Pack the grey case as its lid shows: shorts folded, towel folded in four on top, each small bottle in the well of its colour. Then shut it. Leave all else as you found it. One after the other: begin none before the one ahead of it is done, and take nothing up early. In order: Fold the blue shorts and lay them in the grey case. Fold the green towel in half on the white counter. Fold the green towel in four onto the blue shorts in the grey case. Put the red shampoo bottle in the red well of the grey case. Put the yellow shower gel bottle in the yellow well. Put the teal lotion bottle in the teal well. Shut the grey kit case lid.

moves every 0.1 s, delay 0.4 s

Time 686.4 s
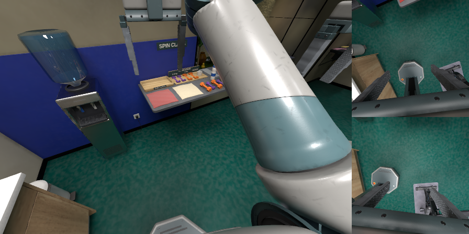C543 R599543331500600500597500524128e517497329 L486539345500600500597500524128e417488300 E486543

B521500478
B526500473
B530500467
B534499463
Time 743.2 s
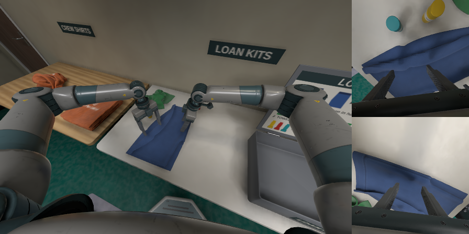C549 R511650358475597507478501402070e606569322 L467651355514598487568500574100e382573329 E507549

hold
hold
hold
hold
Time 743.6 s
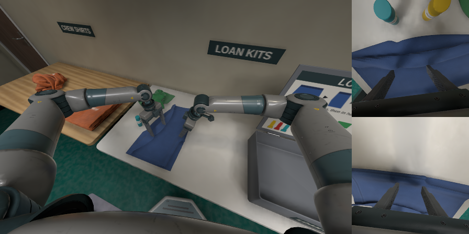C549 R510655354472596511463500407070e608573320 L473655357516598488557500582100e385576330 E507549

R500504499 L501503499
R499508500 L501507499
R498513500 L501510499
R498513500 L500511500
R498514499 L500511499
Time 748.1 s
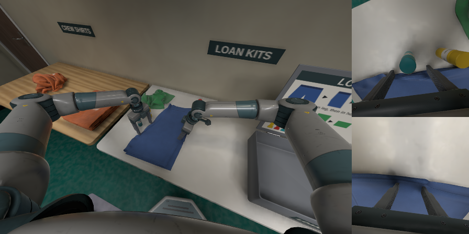C549 R509664355472595511463500407070e605578320 L447664368504600497557500582100e376575324 E507549

L516475499
L512482499
hold
hold
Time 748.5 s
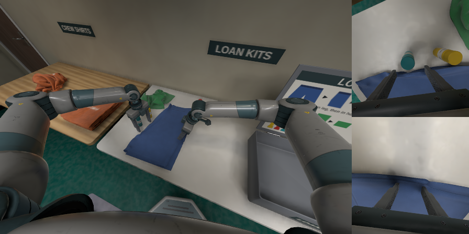C549 R509664355473596511463500407070e605578320 L449657368504600497557500582090e376572325 E507549

hold
hold
hold
L508504502499495498493
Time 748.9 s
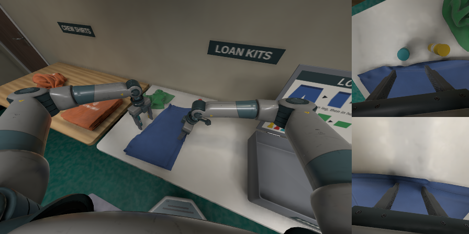C549 R509664355472596511463500407070e605578320 L452653368504600497557500582090e377571327 E507549

L514508504498491495487
L520512506497488493500
L521513506496488493493
L521513507496488493500
L520513506496488493500
L515513504498491495500e508509503
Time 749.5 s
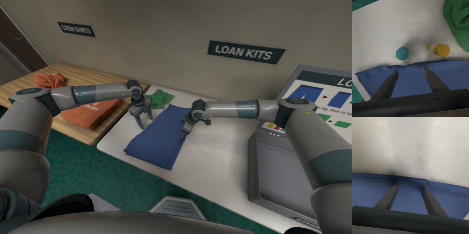C549 R509664355472595511463500407070e605578320 L455655369508600496552500585077e379573327 E507549

L508513501
L502514500
L500513500
L500509499
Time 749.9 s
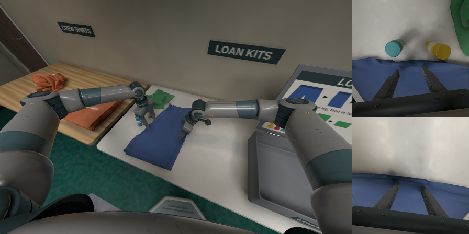C549 R509664355472595511463500407070e605578320 L461659371517598492539501592070e382577328 E507549

hold
hold
hold
R501503499500500500494 L500503499500500500493
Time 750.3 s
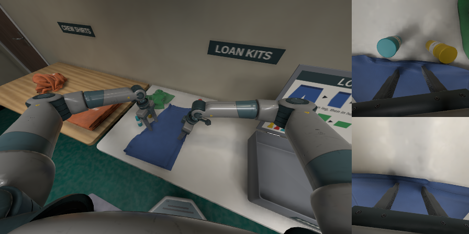C549 R509664355472595511463500407070e605578320 L463664372518598492537500593070e383579328 E507549

hold
hold
hold
R501504499500500500494 L500503499500500500495
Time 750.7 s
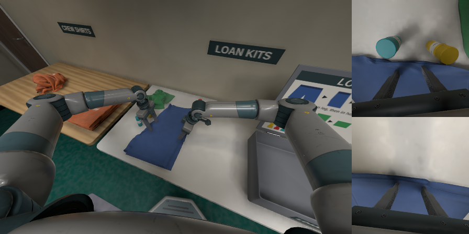C549 R509664355472595511463500407064e605578321 L462664372518598493537500593064e383579329 E507549

hold
hold
hold
R501503498499500499494 L500503499500500500494
hold
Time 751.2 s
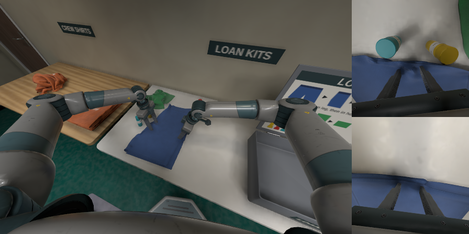C549 R509664355472595511463500407058e605578321 L463664372519598493537500593059e383579328 E507549

hold
R501504498500500500500
R501504498500500500495 L500503498500501500494
hold
hold
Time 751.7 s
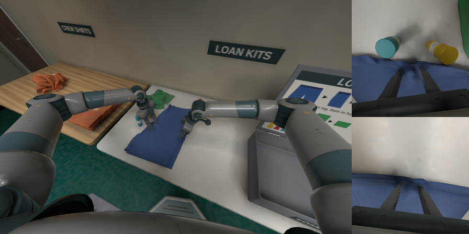C549 R509664355473596511463500407053e605578321 L463664372519598493537500593053e383579328 E507549

hold
R501503499499500500493 L500503499500500500494
hold
hold
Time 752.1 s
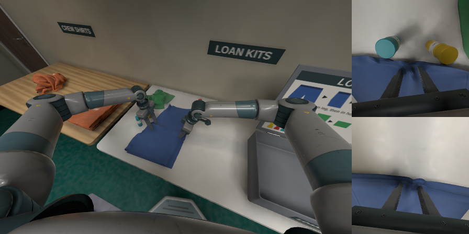C549 R509664355473596511463500407048e605578321 L463664372519598493537500593048e383579328 E507549

hold
R501504498500500500495 L500503498500500500494
hold
hold
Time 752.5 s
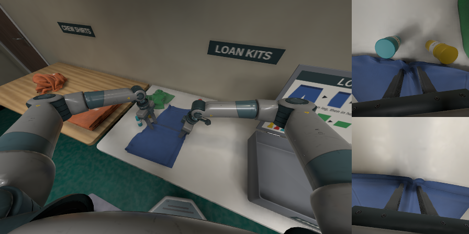C549 R509664355472596511463500407041e605578321 L463664372519598493537500593042e383579328 E507549

hold
R501503498500500500494 L500503499500500500495
hold
hold
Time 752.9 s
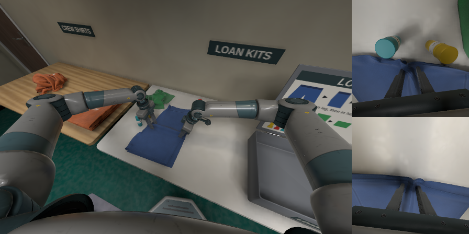C549 R509664355472595511463500407037e605578321 L463664372519598493537500593036e383579328 E507549

hold
R501504498499500499494 L499503499500500501493
hold
hold
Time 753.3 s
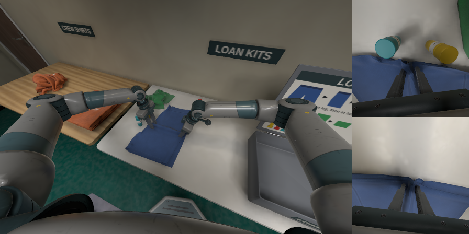C549 R509664355472595512463501407032e605578321 L463664372519598493537500593032e383579328 E507549

hold
R501503498500500500493 L500503498500500500494
hold
hold
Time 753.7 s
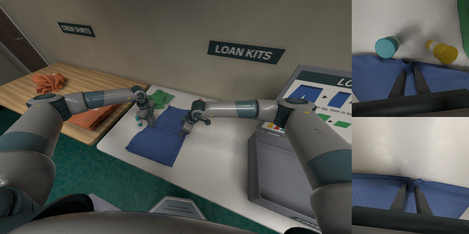C549 R509664355473596511463500407026e605578321 L463664372518598493537500593026e383579328 E507549

hold
R501504499499500500494 L499503499500500500493
hold
L499503499499500500492
L500503499499500500492
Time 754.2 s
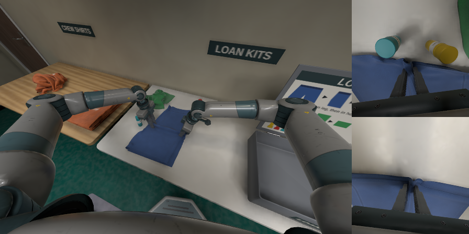C549 R509664355473596511463501407021e605578321 L463664372519598493537499593021e383579328 E507549

R502504499500500500493
hold
hold
L499503498500500501509
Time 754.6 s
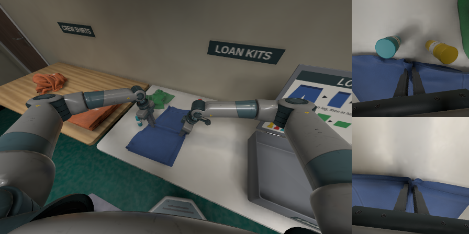C549 R508664355473596511463500407016e605578321 L463664372519598493537500593011e383579328 E507549

R502504499500500499493 L499503498500500501492
hold
R502504499500500499494
R502504499500500500494
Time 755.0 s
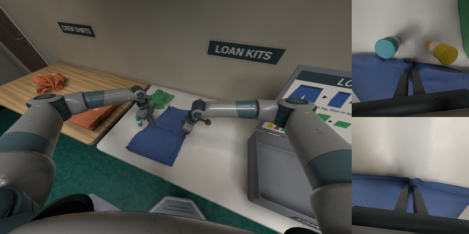C549 R508664355472595511463500407014e605578321 L463664372519598493537500593011e383579328 E507549

R502504499500500500494
L500503499500500500495
L500503499500500500495
L499503498500500500495
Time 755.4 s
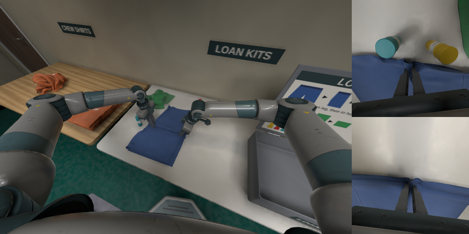C549 R508664355473596511463500407012e605578321 L463664372519598493537500593010e383579328 E507549

hold
hold
hold
hold
hold
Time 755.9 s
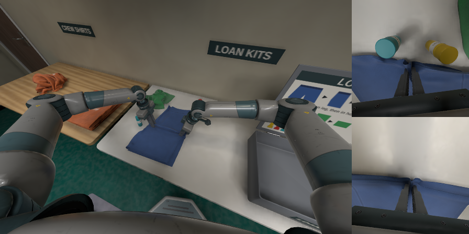C549 R508664355472595511463500407012e605578321 L463664372519598493537499593009e382579328 E507549

R504498499 L502498498
R506492498 L504492497
R508487497 L506486496
R510484496 L507482496
R513480494 L510479494
R515478493 L514478493
R518477492 L516477493
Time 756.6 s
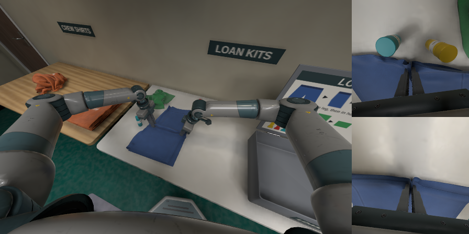C549 R510662354472595511463500407008e606577320 L464662371519598493537500593009e383578328 E507549

R518477492 L517477493
R518478492 L517477493
R518478492 L517478492
R518478492 L517477492
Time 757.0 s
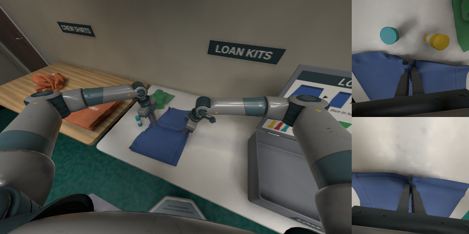C549 R514655353472595511463500407008e611573318 L468655369519598493537500593009e384575329 E507549

R518476492 L517476493
R517473492e515480493 L515473493
R515469491 L514469492
R514467491 L513466492e508481508
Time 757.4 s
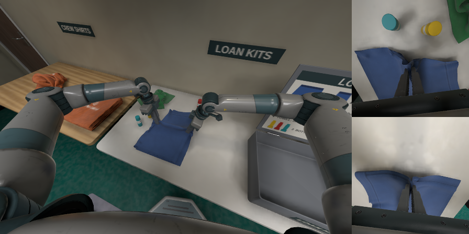C549 R520647350472595511463500407008e617568315 L473648367519598493537500593009e386572331 E507549

R513466490 L512465491e509481508
R513466491 L512464491
R513465492 L512465491
R513465491 L512465492
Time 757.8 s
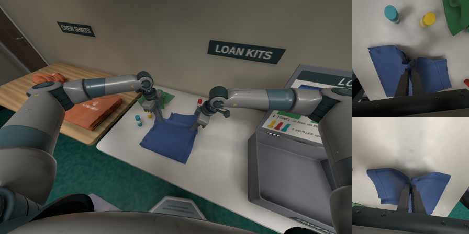C549 R524639348472595511463500407008e621563313 L478639365519598493537499593009e388570333 E507549

R513465491 L512465492
R513465491 L512464492
R513465491 L512464491
R513466491 L512464491
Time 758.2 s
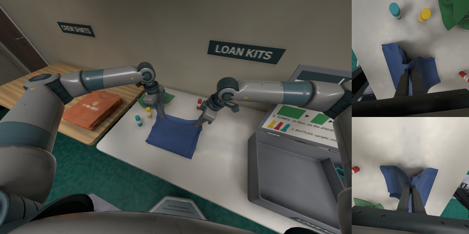C549 R529626345472595511463500407008e627554309 L483627362519598493537500593009e390562336 E507549

R513465491e511480489 L512464491
R513465491e510479489 L512463491
R513463490e508477489 L512463491
R513463490 L512462491
